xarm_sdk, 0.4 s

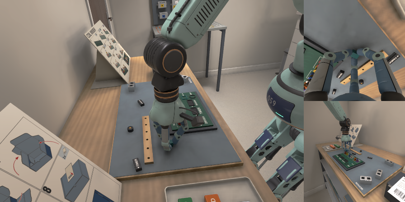R 525 195 31, 0 0 -100, 98 20 0, 14, tips 0 -14 146, 14 8 146, -13 7 147. Base. Camera 567 591 417, -1 -85 -52, -99 7 -9
arm.set_servo_cartesian([524.6, 194.5, 31.1, 179.9, -0.2, 101.4])
arm.set_gripper_position(84)
arm.move_thumb(0.0, -14.4, 146.1)
arm.move_index(13.7, 7.9, 146.4)
arm.move_middle(-13.0, 7.1, 146.6)
base.move(0.0, 0.0, 0.0)

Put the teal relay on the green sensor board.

arm.set_servo_cartesian([523.7, 191.5, 47.3, 179.9, -0.2, 101.9])
arm.set_gripper_position(0)
arm.move_thumb(0.0, 0.8, 138.6)
arm.move_index(-6.3, -3.1, 133.4)
arm.move_middle(7.4, -3.5, 134.0)
base.move(-0.1, 0.0, 0.0)
